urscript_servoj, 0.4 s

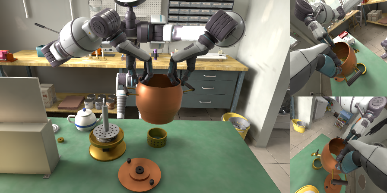R joints 103 21 -59 80 96 -83 -31, 764 68 1192, 0 0 -100, 4 100 0, 0, tips 23 53 152, 31 69 155, 7 72 154. L joints 118 47 -84 77 124 -83 -61, 773 240 1193, -1 0 -100, 4 100 0, 0, tips 22 -51 152, 30 -68 155, 6 -70 154. Torso joints 485. Base. Camera 1518 78 1482, -90 2 -43, 1 100 2
servoj([1.8005, 0.3665, -1.0370, 1.3980, 1.6686, -1.4550, -0.5389]) # right
rq_move(255) # right
set_thumb([0.023, 0.053, 0.152]) # right
set_index([0.031, 0.069, 0.155]) # right
set_middle([0.007, 0.072, 0.154]) # right
servoj([2.0636, 0.8262, -1.4684, 1.3403, 2.1708, -1.4527, -1.0677]) # left
rq_move(255) # left
set_thumb([0.022, -0.051, 0.152]) # left
set_index([0.030, -0.068, 0.155]) # left
set_middle([0.006, -0.070, 0.154]) # left
set_torso([0.485])
set_base([0.000, 0.000, 0.0000])

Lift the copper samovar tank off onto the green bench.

servoj([1.7542, 0.2210, -1.0831, 1.2643, 1.6231, -1.3949, -0.6529]) # right
set_thumb([0.026, 0.076, 0.142]) # right
set_index([0.029, 0.051, 0.147]) # right
set_middle([0.006, 0.065, 0.150]) # right
servoj([1.9944, 0.9366, -1.4900, 1.3381, 2.1452, -1.4037, -1.1367]) # left
set_thumb([0.025, -0.076, 0.141]) # left
set_index([0.029, -0.047, 0.146]) # left
set_middle([0.007, -0.063, 0.151]) # left
set_base([0.000, 0.000, -0.0003])
